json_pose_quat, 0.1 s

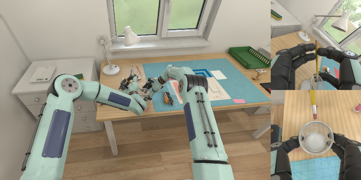R 791 -170 65, 10 58 -81, 99 -16 0, 72, tips 0 -49 177, 15 46 178, -15 46 178. L 789 -41 227, 98 12 -18, 22 -70 68, 2, tips 0 15 158, 15 -10 160, -15 -10 160. Camera 51 -10 855, 71 -8 -70, -12 -99 0
{"right": {"position": [0.791, -0.170, 0.065], "rotation": [0.200, -0.725, -0.615, -0.237], "gripper": 0.072, "thumb": [0.000, -0.049, 0.177], "index": [0.015, 0.046, 0.178], "middle": [-0.015, 0.046, 0.178]}, "left": {"position": [0.789, -0.041, 0.227], "rotation": [0.199, 0.695, 0.330, 0.607], "gripper": 0.002, "thumb": [0.000, 0.015, 0.158], "index": [0.015, -0.010, 0.160], "middle": [-0.015, -0.010, 0.160]}}

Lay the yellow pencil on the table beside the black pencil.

{"right": {"gripper": 0.074, "thumb": [0.000, -0.050, 0.177], "middle": [-0.015, 0.047, 0.178]}, "left": {"position": [0.786, -0.036, 0.217], "rotation": [0.201, 0.682, 0.403, 0.577], "gripper": 0.000, "thumb": [0.000, 0.010, 0.156], "index": [0.015, -0.005, 0.158], "middle": [-0.015, -0.007, 0.158]}}
